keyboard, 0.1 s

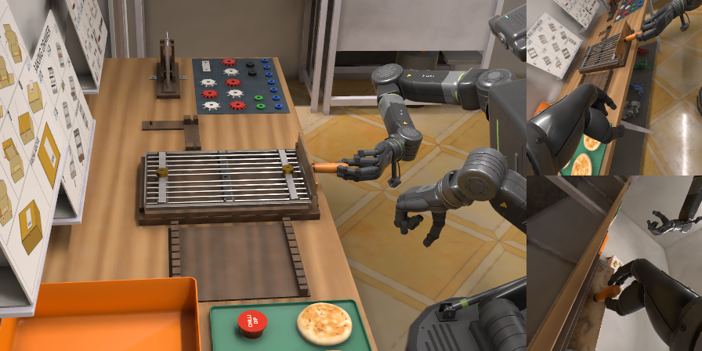R 235 926 1489, -99 0 -12, 12 -12 -99, 22, tips 15 28 125, 24 64 126, 7 64 126, -10 40 66, -22 39 60. L 335 832 1107, 0 100 0, 73 0 -69, 21, tips 15 -21 124, 15 -72 126, 6 -44 74, -10 -40 66, -21 -39 60. Base. Camera 1803, 3 54 84, 100 -5 0

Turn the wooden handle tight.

R> r1 k4 x5 thumb 0 -1 0 index 0 -1 0
